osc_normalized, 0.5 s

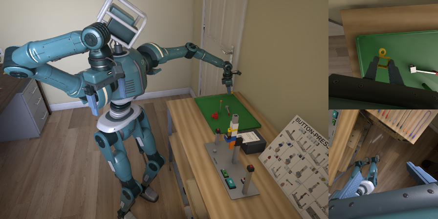R 328 -351 547, 0 0 -100, 0 -100 0, 110. L 373 719 80, 16 10 -98, 47 -88 -1, 26. Base. Camera 823 -741 916, -49 67 -56, 82 57 -4

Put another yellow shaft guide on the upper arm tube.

[0.000, 0.000, 0.000, 0.000, 0.000, 0.000, -1.00, 0.137, -0.400, 0.417, 0.010, 0.001, -0.549, 1.00, 0.000, 0.000, 0.000]
